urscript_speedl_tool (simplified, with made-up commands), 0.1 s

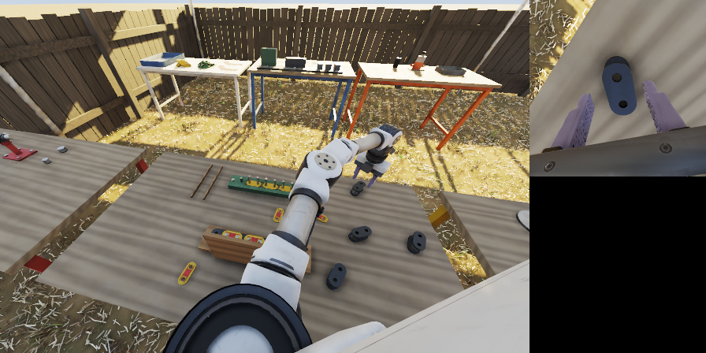R 423 551 529, 1 100 0, 64 0 -77, 57. Base. Camera 618, 0 71 71, 100 0 0

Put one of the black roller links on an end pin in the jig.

speedl(in_tool([-0.013, 0.004, 0.134, 0.00, 0.01, 0.05]), a=5)
rq_move(123)
set_base([0.000, 0.000, 0.00])
